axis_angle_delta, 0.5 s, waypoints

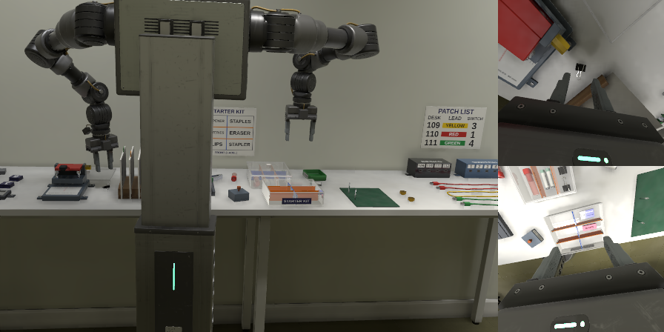R 440 -391 1034, 0 0 -100, 12 -99 0, 81. L 456 349 884, 4 -5 -100, 65 -76 6, 40. Base. Camera -1426 -158 1431, 96 -2 -27, -1 -100 4

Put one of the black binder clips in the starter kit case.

right position: 0.0 0.0 0.0
left position: 0.1 -0.4 -6.9; rotation: -0.81 -0.58 0.01 0.6
